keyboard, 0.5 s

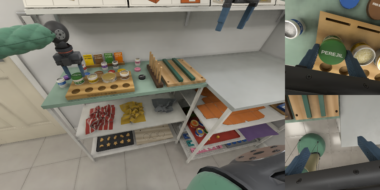R 358 89 517, 0 100 0, 94 0 34, 110. L -366 322 524, 0 100 0, 98 0 21, 59. Base. Camera 398, 0 67 74, 100 0 0

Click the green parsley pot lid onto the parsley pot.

L> f5 z15
